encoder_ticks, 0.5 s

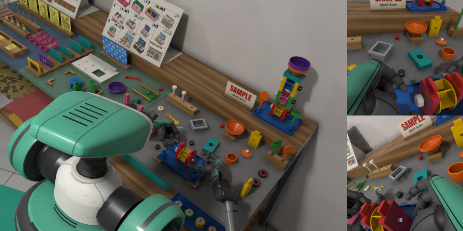R joints 32 51 -38 112 80 -23 48, 527 -53 66, -1 93 -36, 100 1 -1, 46, tips 15 5 125, 15 88 125, 6 43 74, -10 40 66, -21 39 59. L joints 39 47 -36 119 50 -54 62, 529 67 63, 0 -65 -76, -100 1 0, 21, tips 15 -22 124, 15 -72 125, 6 -43 74, -10 -40 66, -22 -39 59. Torso joints 173. Base. Camera -262 -451 1079, 61 41 -67, 63 -77 10
2412,2627,1618,3322,2955,1789,2593,46,15,5,125,15,88,125,6,43,74,-10,40,66,-21,39,59,2494,2579,1643,3400,2612,1430,2750,21,15,-22,124,15,-72,125,6,-43,74,-10,-40,66,-22,-39,59,173,0,0,2048

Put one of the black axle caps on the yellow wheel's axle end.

2461,2671,1633,3374,2870,1697,2684,33,15,15,125,15,76,125,6,43,74,-10,41,65,-21,39,59,2512,2622,1669,3432,2656,1392,2739,21,15,-21,124,15,-71,125,6,-43,74,-10,-40,66,-21,-39,59,174,0,0,2048
